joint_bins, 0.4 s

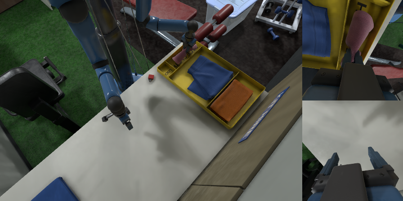R joints 21 -3 112 2 -103 -103, 410 -337 158, 11 0 -99, 98 -14 10, 94. L joints 31 -15 112 -2 -99 -116, 292 351 95, -5 0 -100, -99 -9 5, 14. Torso joints 812. Base. Camera 783 -437 1206, -31 26 -91, 70 71 -4

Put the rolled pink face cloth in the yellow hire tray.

128 128 128 128 128 128 255 129 127 124 123 126 126 27 128 128 128 128
